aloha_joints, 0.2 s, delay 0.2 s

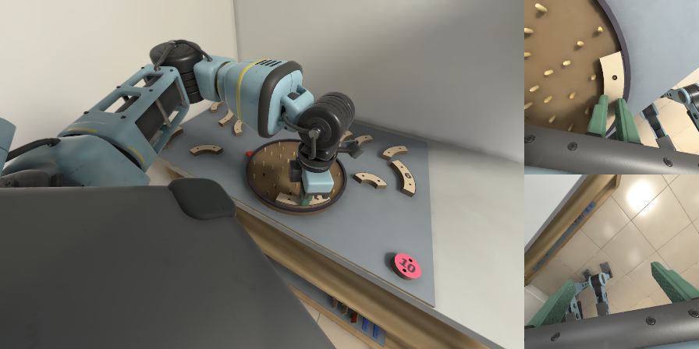R joints 155 73 -92 129 -67 104 -112, 375 -328 181, 0 0 -100, -17 -99 0, 110. L joints 137 49 -99 124 -85 85 37, 438 196 56, 1 0 -100, -60 -80 0, 13. Torso joints 267. Base. Head 52 47. Camera 203 62 407, 42 54 -73, 79 -62 0
[2.384, 0.857, -1.726, 2.161, -1.479, 1.486, 0.644, 0.12, 2.699, 1.283, -1.614, 2.245, -1.175, 1.819, -1.963, 1.00, 0.267, 0.000, 0.000, 0.000, 0.908, 0.819]

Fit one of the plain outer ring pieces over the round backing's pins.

[2.392, 0.857, -1.716, 2.163, -1.464, 1.497, 0.645, 0.12, 2.701, 1.283, -1.612, 2.246, -1.173, 1.820, -1.963, 1.00, 0.266, 0.000, 0.000, 0.000, 0.907, 0.819]
